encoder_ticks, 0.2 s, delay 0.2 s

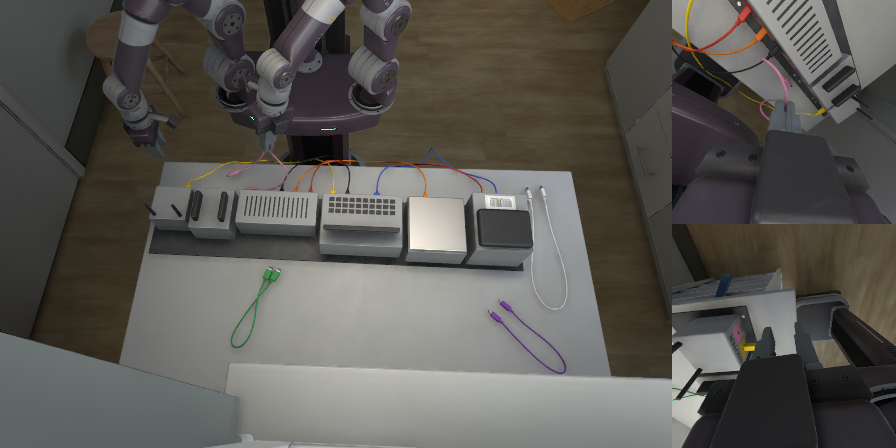R joints 46 -7 25 122 0 40 41, 245 -381 113, 0 -1 -100, -100 -6 0, 30. L joints -48 -9 18 113 1 41 86, 288 -71 203, 18 -22 -96, 60 -75 29, 3. Torso joints 621. Base. Camera 914 141 1139, -41 -3 -91, -4 100 -2
2569,1971,2333,3431,2043,2501,2515,30,1500,1943,2253,3338,2063,2514,3026,3,621,0,0,2048

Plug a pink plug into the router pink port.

2368,1877,2351,3542,2045,2464,2729,30,1603,1938,2290,3404,2059,2527,2872,0,621,0,0,2048
